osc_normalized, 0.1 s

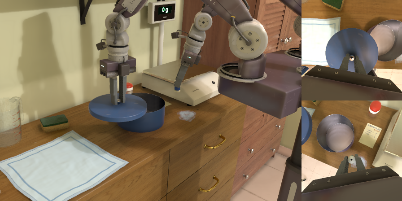R 385 143 158, 21 20 -96, 71 -70 0, 25. L 354 444 166, 0 0 -100, 0 -100 0, 20. Camera -483 965 605, 72 -57 -41, -61 -79 4

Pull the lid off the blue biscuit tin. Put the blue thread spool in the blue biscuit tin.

[0.041, 0.142, -0.001, -0.004, 0.002, 0.024, 0.66, 0.000, 0.000, 0.000, 0.000, 0.000, 0.000, 0.79]
